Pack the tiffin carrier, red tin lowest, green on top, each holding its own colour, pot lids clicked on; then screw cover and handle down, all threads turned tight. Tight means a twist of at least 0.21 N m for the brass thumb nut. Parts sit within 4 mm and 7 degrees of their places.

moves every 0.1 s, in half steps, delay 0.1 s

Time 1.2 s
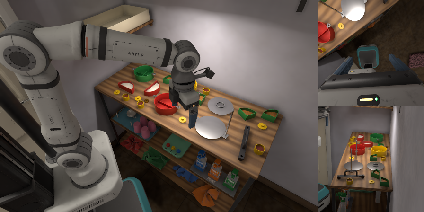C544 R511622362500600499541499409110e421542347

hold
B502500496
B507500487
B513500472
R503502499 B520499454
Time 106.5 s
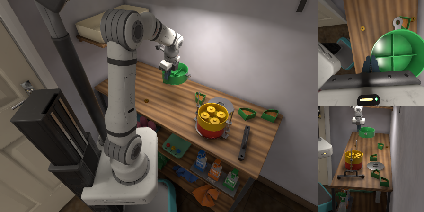C544 R503646453484598514565500576003e470546373

R575458397501508498500
R575460397501506498500
R575464397500506500500
R577470398498506499500
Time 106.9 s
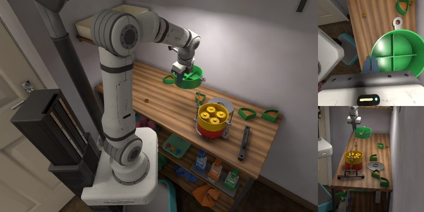C544 R516639434484598515568500573003e468543364

R578476396499506497500
R577480394
R572494398
R567506407500500500500
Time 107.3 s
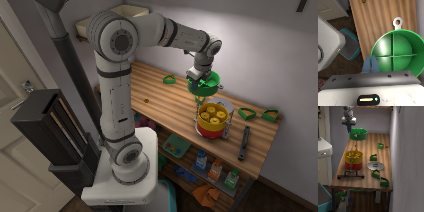C544 R533635411485598515570500571003e468542356

R554522425
R539534445498498499500
R523542466
R514540482501498498500
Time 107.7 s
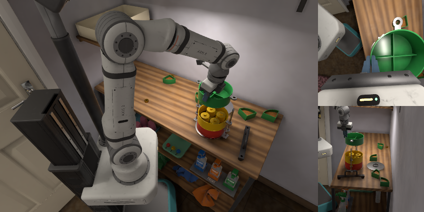C544 R541641398485598514570501571003e473543356

R508528492
R503516497
R500506500
hold
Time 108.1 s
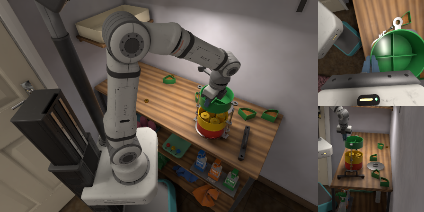C544 R542646397485598515569500572003e475544356

hold
hold
R500514500
R500528500
R500532500
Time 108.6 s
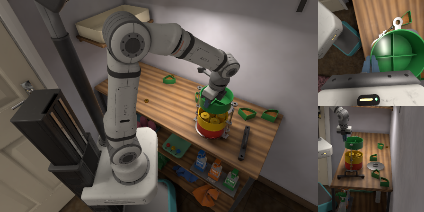C544 R542649398485598515569500572003e477544357

R503524499
R501516498
R500512500
hold
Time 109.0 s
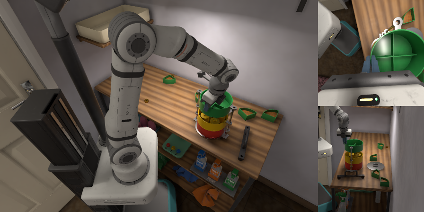C544 R542653397485598515570500572003e479545358

R500502500
hold
hold
R500514500
R500532500
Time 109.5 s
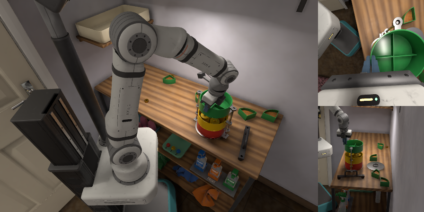C544 R542654397485598515569500572003e480545358

R500546500
R500546500
R500534500501502498500
R500522500500502500516
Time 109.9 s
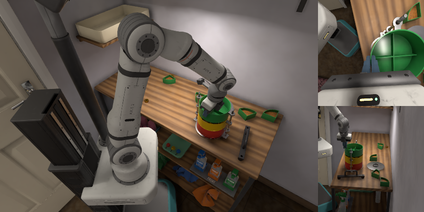C544 R542663397485598515570500572003e484547360

hold
hold
hold
hold
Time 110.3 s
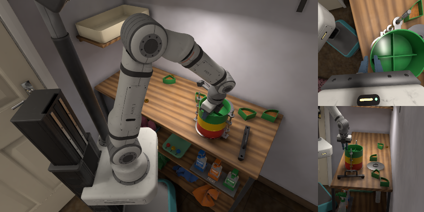C544 R542664397485598515570500571019e485547361

hold
R500496500
R500484500
R500468500
R497456501
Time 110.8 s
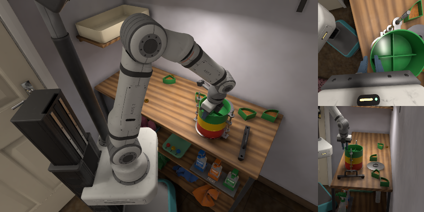C544 R542662397485598515570500571019e483546360

R494456504
R484466517499502497500
R473482532495506496500
R455494553492510494500
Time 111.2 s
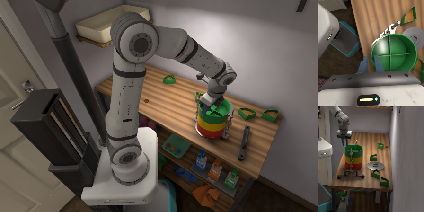C544 R541655399486598515570500571019e479545358

R444502569492512492500
R442510584491516492500
R450520590490518493500
R472532595492520494500
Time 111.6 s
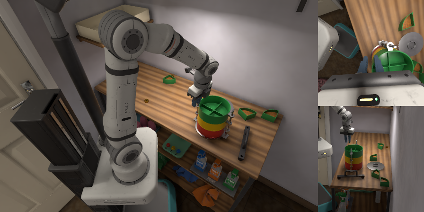C544 R529656414493599509577500563019e473544363

R491540596493522495500
R513548597493526495500
R531552600494526498500
R545556598496526498500
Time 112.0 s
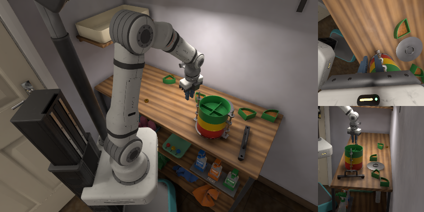C544 R529664434498600504587500550019e482550379

R555556594496526498500
R561556592496526498500
R564556589498526499500
R560554578499524497500
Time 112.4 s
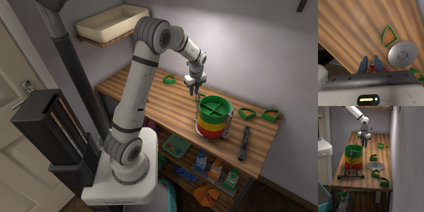C544 R539676453499600501594501533019e494563397

R554550567499520497500
R538542547501514498500
R525536528500508500500
R512524512
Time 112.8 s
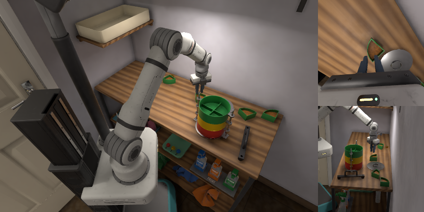C544 R549686466500600500598500521019e501575406

R506516507
hold
hold
hold
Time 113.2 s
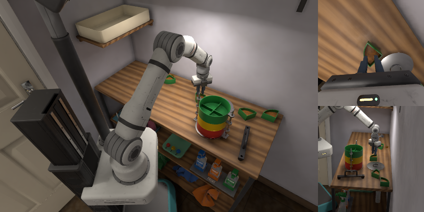C544 R550689467500600500598500521019e502577407

hold
R503512499
R503526499
R503534499
R502532501
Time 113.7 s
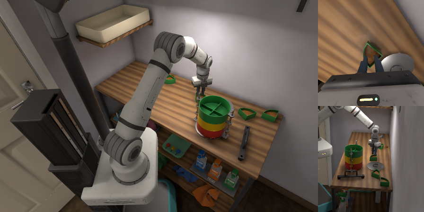C544 R550691467500600500598500521019e502578408

R500524500
R500516500500500500512
R500506500
hold
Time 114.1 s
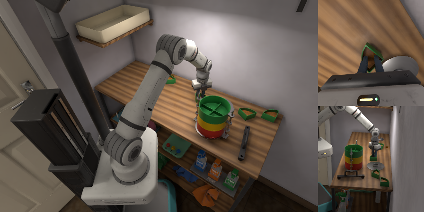C544 R550696467500600500598500521024e504581410

hold
R500498500
R500484500
R499464497
